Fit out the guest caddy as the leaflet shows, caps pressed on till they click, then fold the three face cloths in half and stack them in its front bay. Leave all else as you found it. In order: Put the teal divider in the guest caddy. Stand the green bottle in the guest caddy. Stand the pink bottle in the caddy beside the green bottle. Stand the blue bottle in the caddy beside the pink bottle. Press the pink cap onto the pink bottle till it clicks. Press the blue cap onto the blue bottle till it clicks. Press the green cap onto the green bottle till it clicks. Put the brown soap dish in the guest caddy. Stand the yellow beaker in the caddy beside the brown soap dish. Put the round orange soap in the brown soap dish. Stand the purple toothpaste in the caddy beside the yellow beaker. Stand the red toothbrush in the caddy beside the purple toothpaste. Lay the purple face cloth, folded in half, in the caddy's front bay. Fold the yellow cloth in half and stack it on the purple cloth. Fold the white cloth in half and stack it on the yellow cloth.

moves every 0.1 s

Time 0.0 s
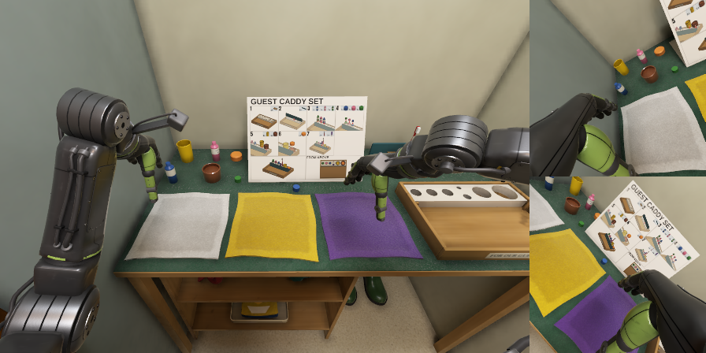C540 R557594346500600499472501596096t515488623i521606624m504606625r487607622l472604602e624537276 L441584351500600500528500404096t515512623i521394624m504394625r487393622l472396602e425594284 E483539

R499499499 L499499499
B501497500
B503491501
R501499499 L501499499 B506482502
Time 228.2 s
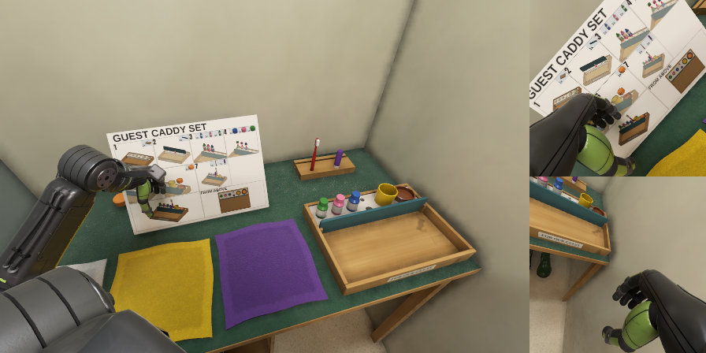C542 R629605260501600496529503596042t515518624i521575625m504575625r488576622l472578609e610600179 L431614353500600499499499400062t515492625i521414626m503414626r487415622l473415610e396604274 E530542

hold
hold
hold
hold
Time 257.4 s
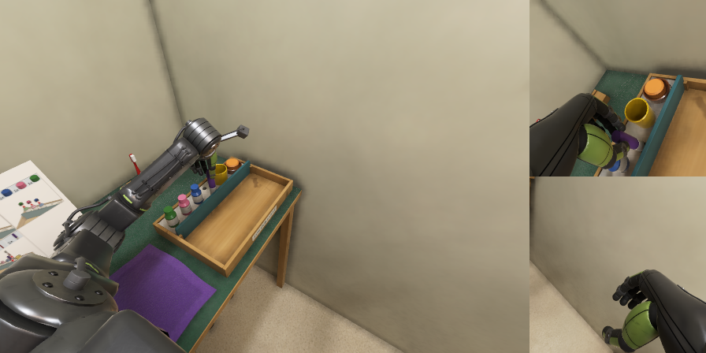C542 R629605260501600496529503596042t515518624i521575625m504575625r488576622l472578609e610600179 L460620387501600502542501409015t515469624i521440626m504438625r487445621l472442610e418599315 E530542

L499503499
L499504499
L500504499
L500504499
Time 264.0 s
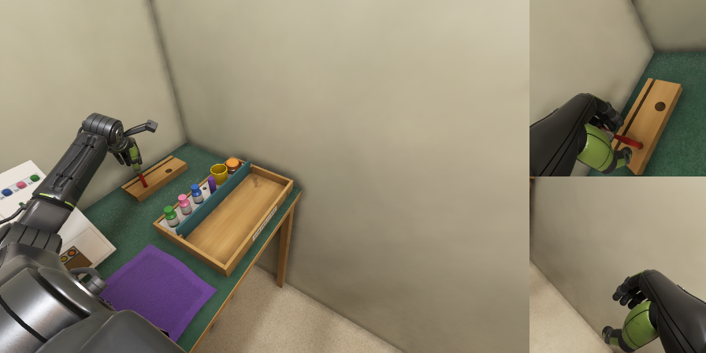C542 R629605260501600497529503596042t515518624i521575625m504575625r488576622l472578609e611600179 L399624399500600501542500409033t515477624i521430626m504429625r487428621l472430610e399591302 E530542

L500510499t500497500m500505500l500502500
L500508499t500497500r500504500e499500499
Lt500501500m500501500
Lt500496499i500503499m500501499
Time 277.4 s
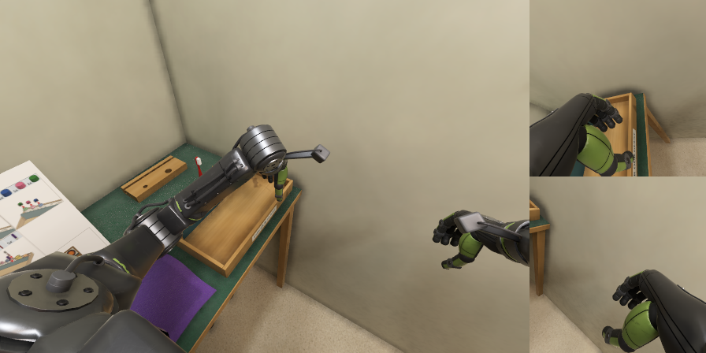C542 R592610313491600502530501595042t515518624i521575625m504575625r488576622l472578609e606606231 L512609359509600498488499401046t515484624i521423625m504423625r488422622l472420609e444605321 E530542

R474502536502501502500 L545506474500512497500
R477502533502501502500 L540505477500511497500
R480501528502500502500 L533504480500509498500
R485500519 L523503486500506498500
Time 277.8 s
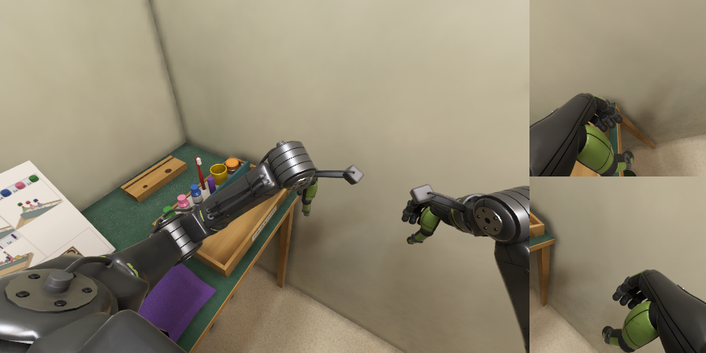C542 R582612328488599503531501595042t515518624i521575625m504575625r488576622l472578609e598606243 L529611349512599496472500404046t515484624i521423625m504423625r488422622l472420609e454608320 E530542

R490500512501500501500 L514502491500504499500
R495500505 L506500495
hold
R500499499
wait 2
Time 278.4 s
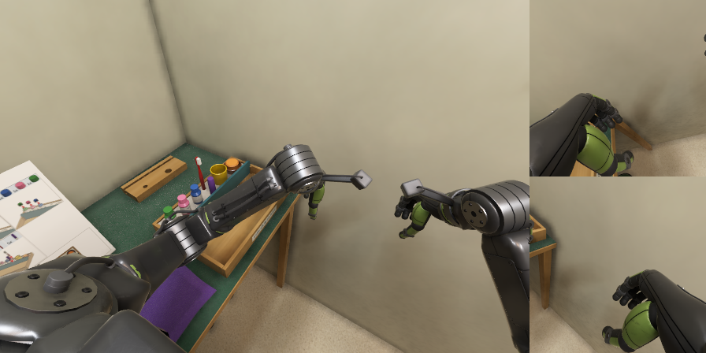C542 R580612331487599504531500595042t515518624i521575625m504575625r488576622l472578609e597606246 L533612346512599496469500405046t515484624i521423625m504423625r488422622l472420609e457608319 E530542

hold
hold
R501500498
hold
hold
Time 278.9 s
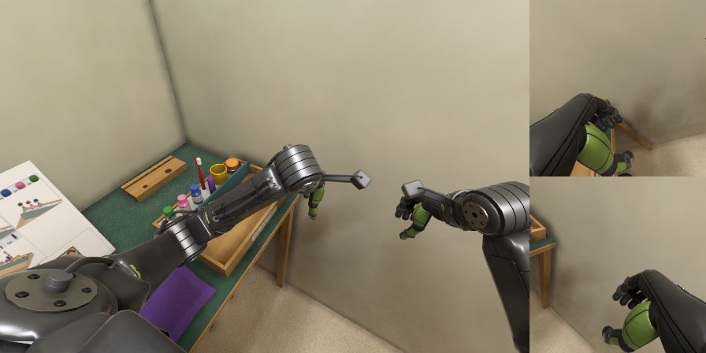C542 R580612331487599504531500595042t515518624i521575625m504575625r488576622l472578609e597606245 L533612346512599496469500405046t515484624i521423625m504423625r488422622l472420609e457608319 E530542

hold
B500500501
B500499506
B499498513
L500499498 B498496521
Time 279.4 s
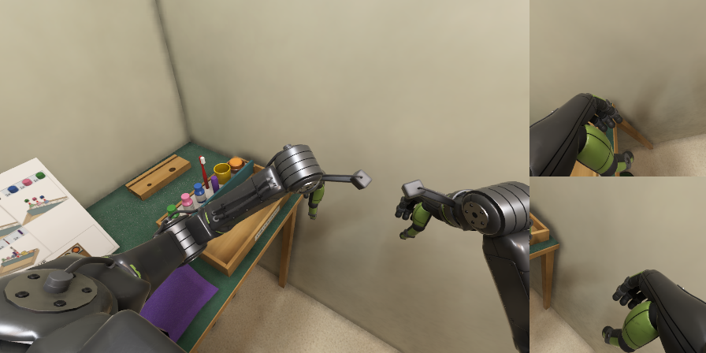C542 R580612331487599504531500595042t515518624i521575625m504575625r488576622l472578609e597606244 L533612346512599496469500405046t515484624i521423625m504423625r488422622l472420609e457608320 E530542

B497495529
B497494536
B497493543
B496491550
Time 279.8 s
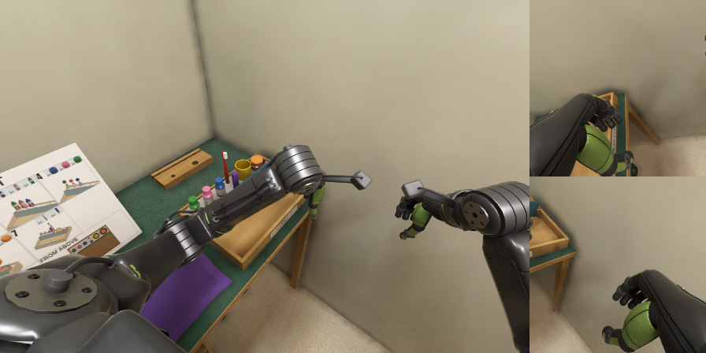C542 R580612331487599504531500595042t515518624i521575625m504575625r488576622l472578609e597606245 L533612346513599496469500405046t515484624i521423625m504423625r488422622l472420609e457608319 E530542

B495490556
B495490562
B495489567
B495488572
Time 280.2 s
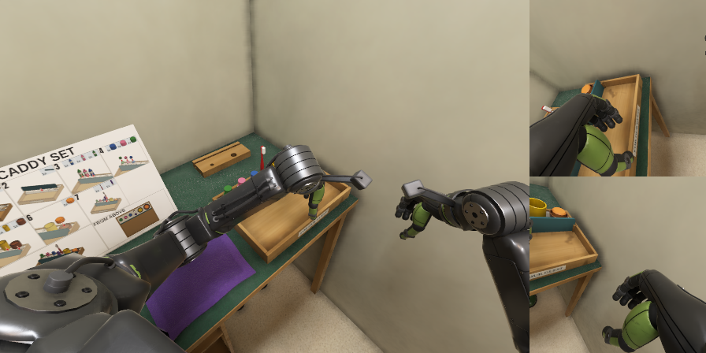C542 R580612331487599504531500595042t515518624i521575625m504575625r488576622l472578609e597606243 L533612346513599496469500405046t515484624i521423625m504423625r488422622l472420609e459608321 E530542

B494487576
B494486579
B494486581
B494486583
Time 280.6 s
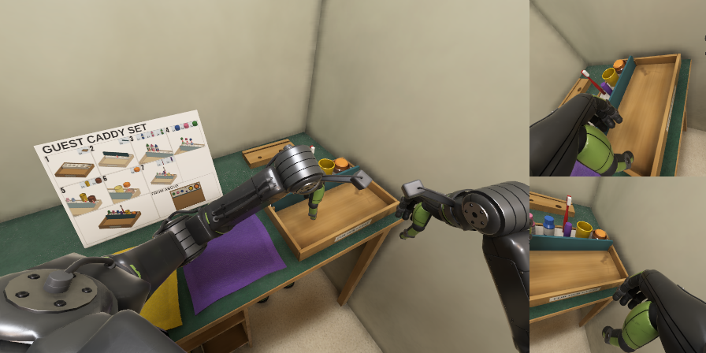C542 R580612331487599504531500595042t515518624i521575625m504575625r488576622l472578609e597606243 L533612346513599496469500405046t515484624i521423625m504423625r488422622l472420609e459608321 E530542

B494486584
B494485585
B494485584
L500499499 B494486583
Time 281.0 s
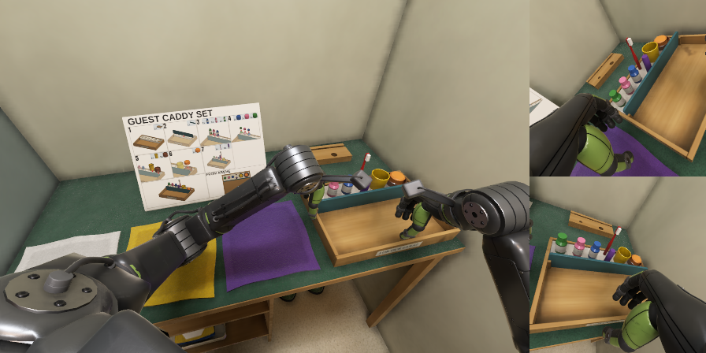C542 R580612331487599504531500595042t515518624i521575625m504575625r488576622l472578609e597606243 L533612346513599496469500405046t515484624i521423625m504423625r488422622l472420609e459608321 E530542

B494486581
B494486579
B494487575
B495488571
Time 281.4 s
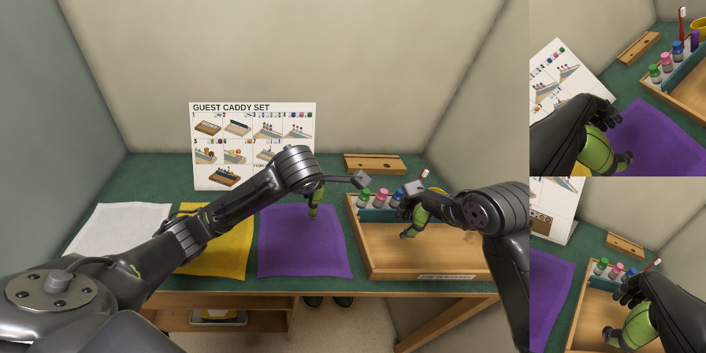C542 R580612331487599504531500595042t515518624i521575625m504575625r488576622l472578609e597606243 L533612346513599496469500405046t515484624i521423625m504423625r488422622l472420609e459608321 E530542

B495489567
B495490561
B495490556
B496491549
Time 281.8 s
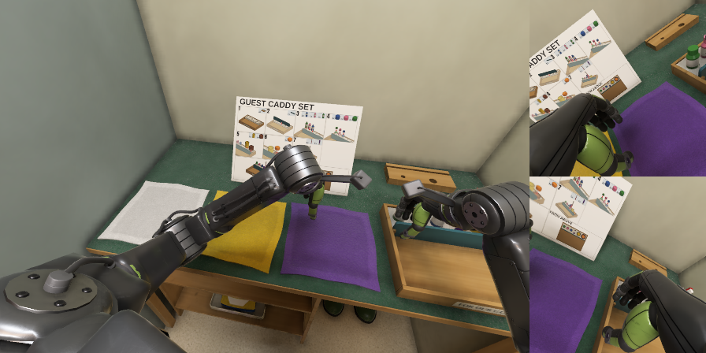C542 R580612331487599504531500595042t515518624i521575625m504575625r488576622l472578609e597606244 L533612346513599496469500405046t515484624i521423625m504423625r488422622l472420609e458608321 E530542

B497493543
B498494535
B498495528
B498497521
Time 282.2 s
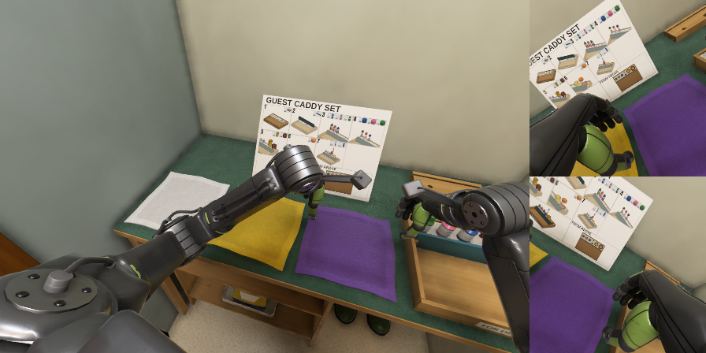C542 R580612331487599504531500595042t515518624i521575625m504575625r488576622l472578609e597606245 L533612346512599496469500405046t515484624i521423625m504423625r488422622l472420609e457608320 E530542

B499498513
R499498499
hold
hold
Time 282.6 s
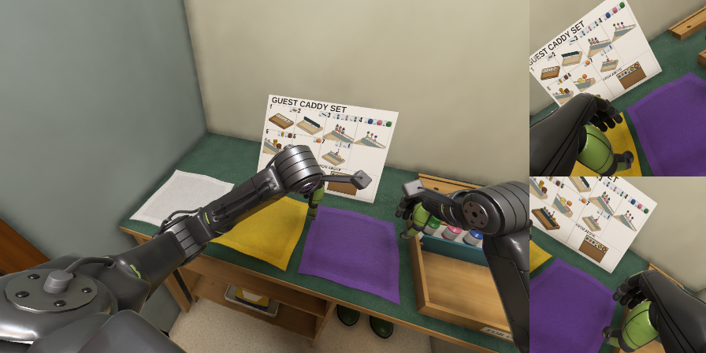C542 R580612331487599504531500595042t515518624i521575625m504575625r488576622l472578609e597606245 L533612346512599496469500405046t515484624i521423625m504423625r488422622l472420609e457608319 E530542

hold
hold
E497500
E481503
E452509
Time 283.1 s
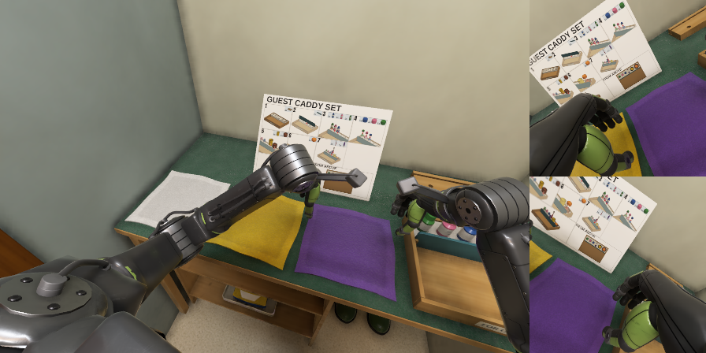C543 R576612334487599503527500596042t515518624i521575625m504575625r488576622l472578609e596606249 L528612348513599496473500404046t515484624i521423625m504423625r488422622l472420609e453608318 E528542

E421516
E402520
E404519
E427515
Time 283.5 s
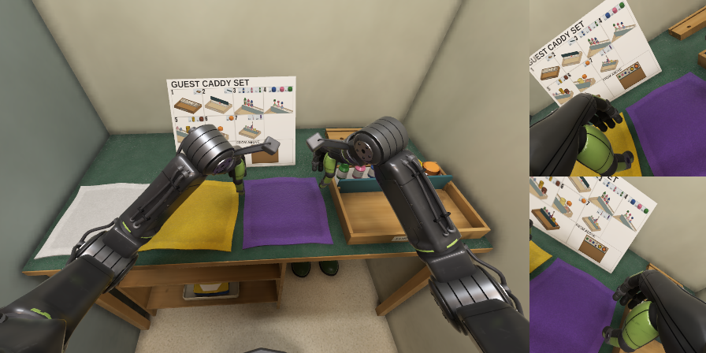C547 R531610356486599498489500599042t515518624i521575625m504575625r488576622l472578609e582604284 L482611350513599501511500401046t515484624i521423625m504423625r488422622l472420609e424607294 E506547

hold
hold
hold
hold
hold
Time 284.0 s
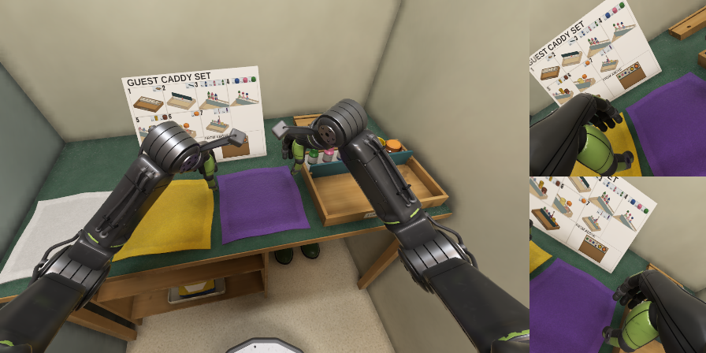C548 R518610358487599497479500598042t515518624i521575625m504575625r488576622l472578609e576604292 L470610348513599502521500402046t515484624i521423625m504423625r488422622l472420609e418606286 E500548

hold
hold
Re494504499
Re483510496
R500499499e474514493
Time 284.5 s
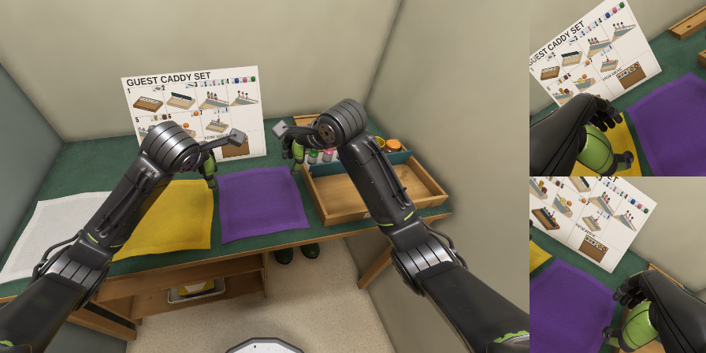C548 R518610358486599497479500598042t515518624i521575625m504575625r488576622l472578609e573606292 L470610348513599502521500402046t515484624i521423625m504423625r488422622l472420609e418606286 E500548

Re470514493
Re470513493
Re479508495
R501499499
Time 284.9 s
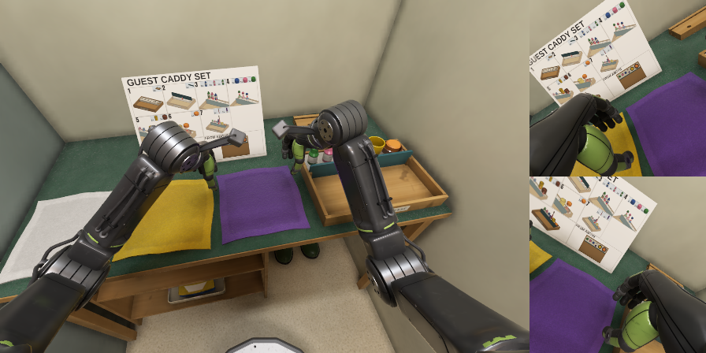C548 R518610358486599497478500598042t515518624i521575625m504575625r488576622l472578609e562611289 L470610348513599502521500402046t515484624i521423625m504423625r488422622l472420609e418606286 E500548

hold
hold
hold
R500503500t500497500i500504500m500504500r500504500l500504500 L501504500t500504500i500496500m500496500r500496500l500496500
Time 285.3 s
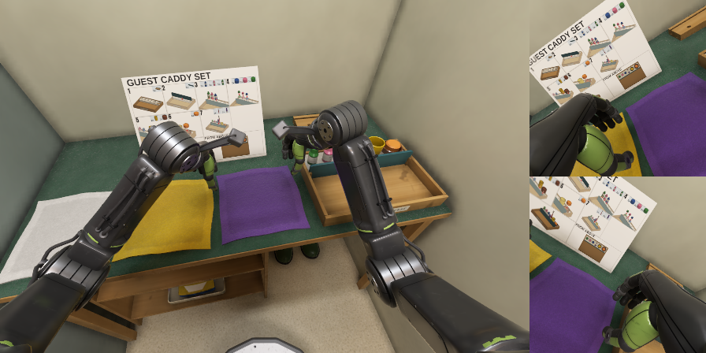C548 R519610359486599497478500598042t515518624i521575625m504575625r488576622l472578609e561611289 L470610348513599503521500402046t515484624i521423625m504423625r488422622l472420609e418606286 E500548

R500509500t500493500i500507500m500507500r500507500l500507500e508502497 L501510501t500505500i500495500m500495500r500495500
R501519501501501500500l500506500e518502495 L502518502l500496500
R502526502e524502494 L502525503501501500500
R502530503e522503492 L503530504
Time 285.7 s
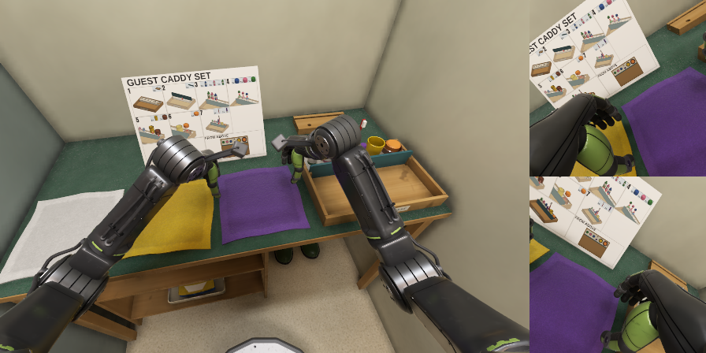C548 R519619360487599498479500598055t515512624i521582625m504582625r488583622l472584609e568612287 L471619349513599503520500402055t515488624i521418625m504418625r488418622l472415609e417609283 E500548

R501531503501501501500e513505490 L503531504
R501531503 L503531504501500500500
R501531502 L502530504
R501530502501501500500 L502529504502501500500
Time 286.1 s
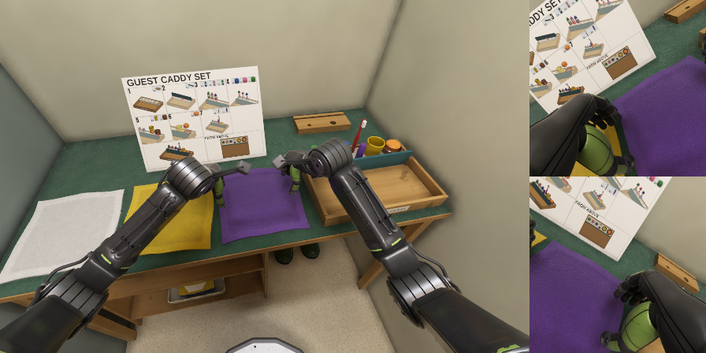C548 R519633361486599498480499598056t515511624i521582625m504582625r488583622l472585609e571615282 L472633352513599503520501402055t515489624i521418625m504418625r488418622l472415609e417613278 E500548

R501528503 L503528504
R501521502501501500500 L502522502
R501513501 L502513501
R501506499 L501505500
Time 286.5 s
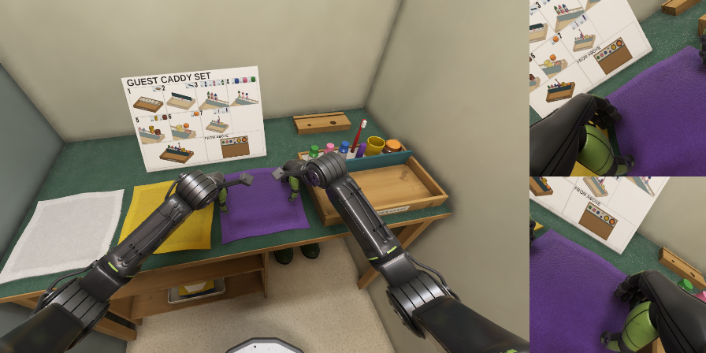C548 R520642362486599499481498598056t515511624i521582625m504582625r488583622l472585609e571617279 L473642353513599504519502402055t515489624i521418625m504418625r488418622l472415609e418615275 E500548

R500501499
L500499499
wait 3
R500501499 L500501500
R500505499 L501505500
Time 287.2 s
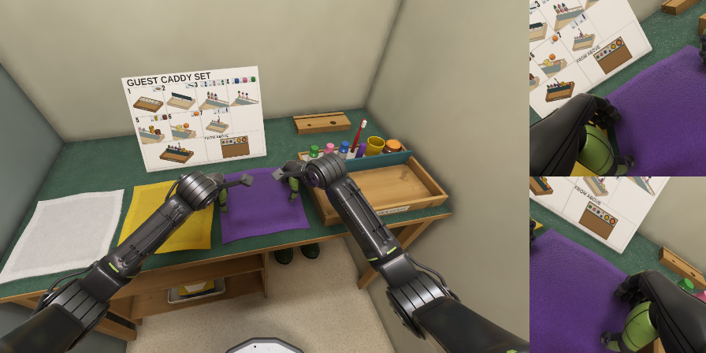C548 R520642362486599500481498598056t515511624i521582625m504582625r488583622l472585609e571617278 L473642353513599505519502402055t515489624i521418625m504418625r488418622l472415609e418615274 E500548

R500508498 L502508500
R500508499 L502508500
R500507499 L501507499
R500505499500500501500 L501505499
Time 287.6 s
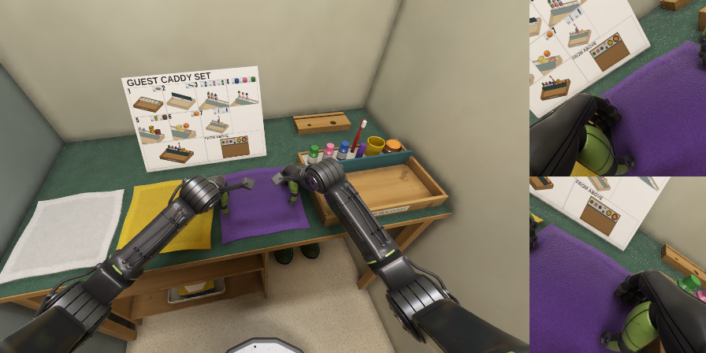C548 R520646362486599499481498598056t515511624i521582625m504582625r488583622l472585609e571618277 L473645353513599504519502402055t515489624i521418625m504418625r488418622l472415609e419616274 E500548

R500503499 L501503499
R500502499 L501502499
R500502499 Lm501499500
R500502499 L501502499
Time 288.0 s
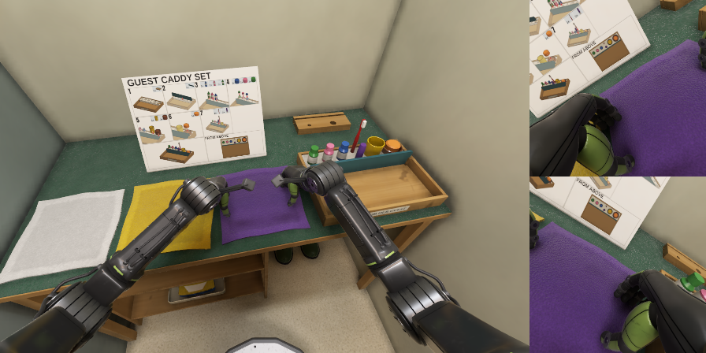C548 R519648362485599499481498598056t515511624i521582625m504582625r488583622l472585609e571619277 L474646354513599505519502402056t515489624i521418625m504418625r488418622l472415609e419617274 E500548

R500502499
R500503499 Lt501500501
L500503499
Lm500499501
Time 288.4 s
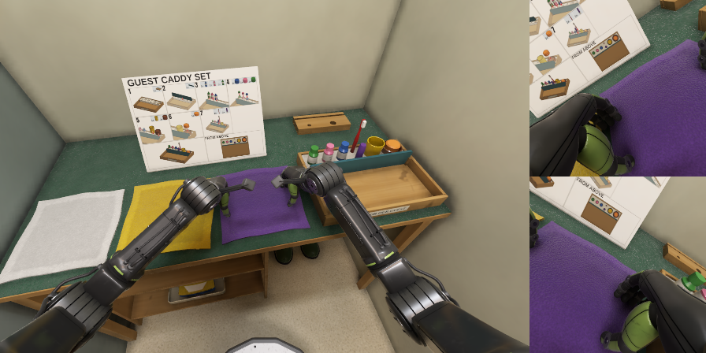C548 R519648362485599500481498598056t515511624i521582625m504582625r488583622l472585609e571619277 L474646354513599505519502402056t515489625i521418625m504418625r488418622l472415609e419617274 E500548

hold
Lt501500500
L501503499
Rt500506500i500495500m500495500r500495500l500496500 Lt501496500i500505501m500505501r500505500l500505500
R500502499 Li500505500m500505500
Ri500495500r500495500l500496500 L500502498i500505500m500505500r500505500l500505500
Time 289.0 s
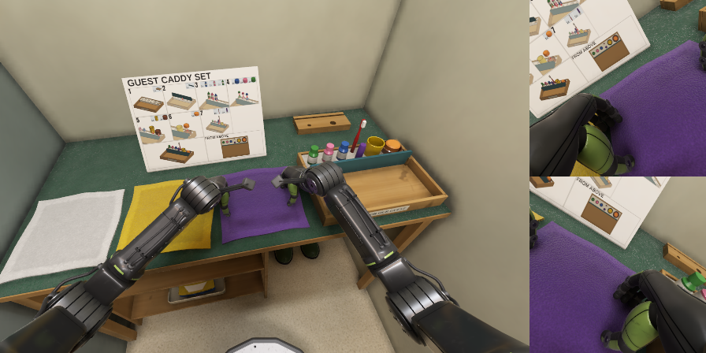C548 R519648363485599500481498598051t515513624i521578625m504580625r488579622l473581609e571619277 L474646354513599505519502402052t515489625i521422625m504420626r488422622l472420609e419617274 E500548

Rt500505500i500495500m500495500r500495500l500496500 Lt500495500i500506500m500506500r500505500l500505500
Rt500505500i500495500m500495500r500495500l500496500 Lr500505500l500505500
R500503499t499500500i500495500m500495500r500495500l500496500 L500503499500500500500i500505500m500505500r500505500l500505500
Rt500499500i500495500m500495500r500495500l500496500 Lt501495500i500506500m500506500r500505500l500505500
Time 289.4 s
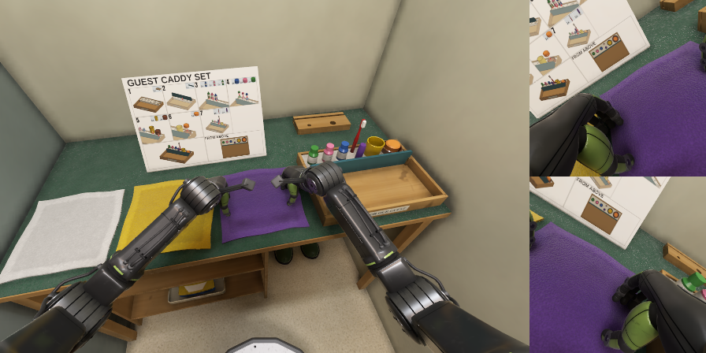C548 R519648363485599500481497598045t515514624i521572625m504577625r488574622l473576609e571619277 L474646354513599505519503402047t514487625i521428626m504423626r488428622l472426609e419617274 E500548

R500502498i500495500m500495500r500495500l500496500 Li500506500r500505500l501505500
Ri500495500m500495500r500495500l500496500 L500502498t501494500i500505500m500506500r500505500l501505500
R500503498i500495500m500495500r500495500l500496500 Lt500494500i500506500m500506500r500505500l500505500
Ri500495500m500495500r500495500l500495500 L500503498t500493500i500506500m500501500r500505500l500505500
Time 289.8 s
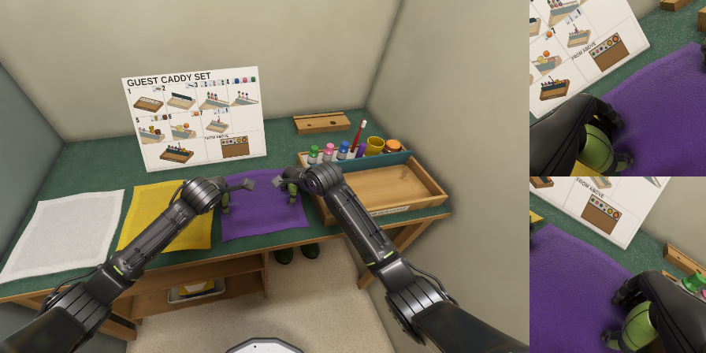C548 R519648363485599500481497598041t515513624i521566625m504573625r488569622l473571609e571619277 L474646354513599505519503402038t515484625i521435626m504427626r488434622l472432609e419617274 E500548

Ri500495500m500495500r500494500l500495500 Lt500493500i500506500r500505500l500505500
Ri500495500m500495500r500494500l500495500 Lt500492499i500506499m500499499r500505500l500505500
Ri500495500m500495500r500494500l500495500 Lt500491500i500506500r500505500l500505500
Ri500495500m500495500r500494499l500494500 Lt500491500i500505500r500505500l500505500
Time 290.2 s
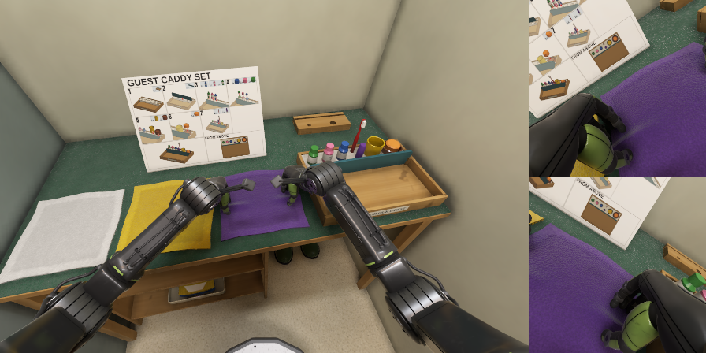C548 R519648363485599500481497598036t515513624i521561625m504569625r488564622l473566609e570619277 L474646354513599505519503402032t515480625i521441625m504425625r488439622l472437609e419617274 E500548

Ri500495500m500495500r500493499l500495500 Lt500495499i500505500r500505500l500505500
Ri500495500m500495500r500494499l500494500 Lt500497499i500506500r500505500l500505500
Ri500495500m500495500r500495500l500494500 Li500506500r500505500l500505500
Ri500494500m500495500r500495500l500494500 Li500506499r500505500l500505500
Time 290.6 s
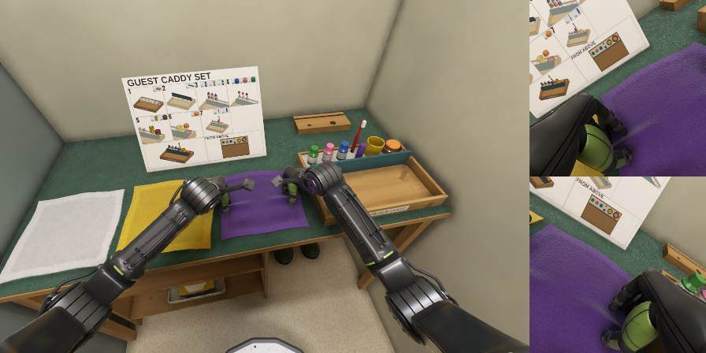C548 R519648363485599500481497598031t515513624i521554626m504565626r488557622l473558610e571619277 L474646354513599505519502402028t515480625i522448626m504426625r488446622l472444609e419617274 E500548

Ri500494500m500500499r500495500l500494500 Lt500495500i499503499r500498500l500501500
Ri500494499m500501500r500494500l500494500 Lt501487498i499505498m500502500l500496500
Rt500510499i499496498m500497499l500498500 Lt501480496i499507497m500504500
Rt501517498i499495498m500495499 Lt502476494i499510496m500506499r500499500l500497500
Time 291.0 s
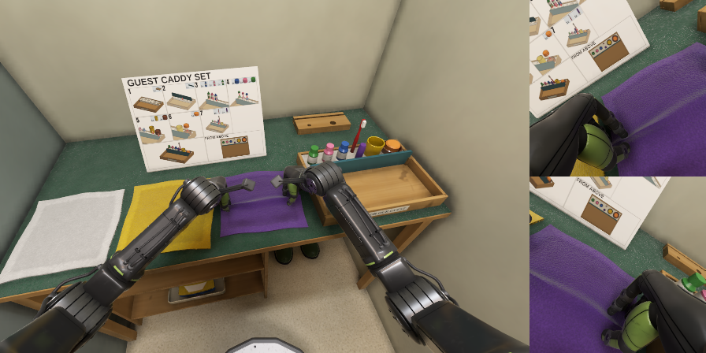C548 R519648363485599500481497598027t515514624i521548625m504565625r488553622l473552610e571619277 L474646354513599505519502402017t516471624i521452624m504426625r488444622l472442609e419617274 E500548

Rt501525496i499493497m500492499 Lt501482495i499509496m500507499r500501500l501500500
Rt501522496i499492497m500493499r500497499l500499500 Lt501483495i499510496r500502500l500502500
Rt501516496i499492496m500493498r500495499l500497500 L500502498i499511496m500505500r500502500
Rt501515496i499490496m500493499l500496500 Lt501483494i499512495r500502500l500503500
